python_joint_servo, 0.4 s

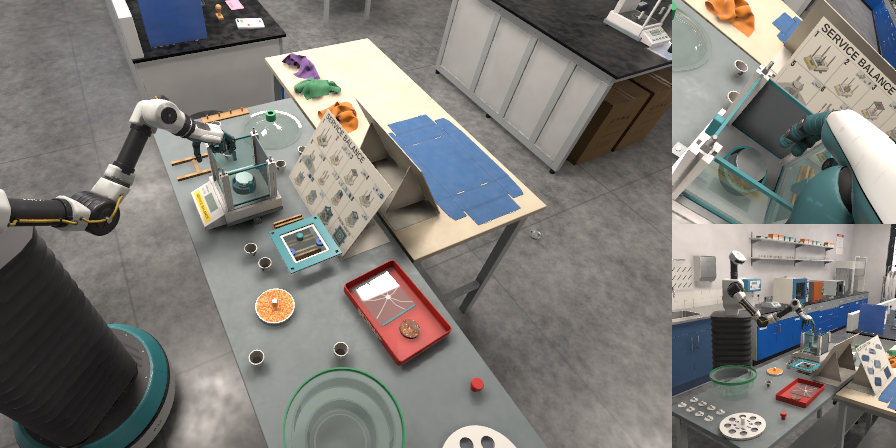R joints 38 3 85 -20 -88 31, 598 -322 241, 6 -3 -100, 79 -61 7, 81, tips 15 -1 124, 24 95 125, 6 95 125, -10 40 66, -21 39 60. Torso joints 443. Base. Camera -201 -1007 1123, 61 21 -76, 39 -92 6
arm.servo_j([0.658, 0.058, 1.482, -0.352, -1.537, 0.545])
arm.gripper.move(0.081)
arm.move_thumb(0.015, -0.001, 0.124)
arm.move_index(0.024, 0.095, 0.125)
arm.move_middle(0.006, 0.095, 0.125)
arm.move_ring(-0.010, 0.040, 0.066)
arm.move_little(-0.021, 0.039, 0.060)
torso.move(0.443)
base.move(0.000, 0.000, 0.000)

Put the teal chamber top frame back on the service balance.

arm.servo_j([0.816, 0.040, 1.278, -0.435, -1.733, 0.869])
arm.gripper.move(0.082)
arm.move_thumb(0.015, -0.002, 0.124)
arm.move_little(-0.022, 0.039, 0.060)
